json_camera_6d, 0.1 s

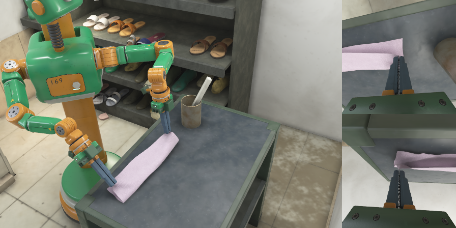R -191 219 1069, 63 77 6, 59 -53 60, 1. L -14 59 1254, 15 84 52, 60 -50 63, 2. Camera 877, -4 -79 -62
{"right": {"position": [-0.191, 0.219, 1.069], "rotation": [-0.499, 0.343, 0.796, 0.595, -0.533, 0.602], "gripper": 0.001}, "left": {"position": [-0.014, 0.059, 1.254], "rotation": [-0.790, -0.219, 0.573, 0.595, -0.499, 0.630], "gripper": 0.002}}

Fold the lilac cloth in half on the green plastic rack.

{"right": {"position": [-0.196, 0.221, 1.076], "rotation": [-0.501, 0.331, 0.800, 0.594, -0.540, 0.596], "gripper": 0.000}, "left": {"position": [-0.018, 0.062, 1.259], "rotation": [-0.788, -0.223, 0.574, 0.597, -0.502, 0.625], "gripper": 0.000}}
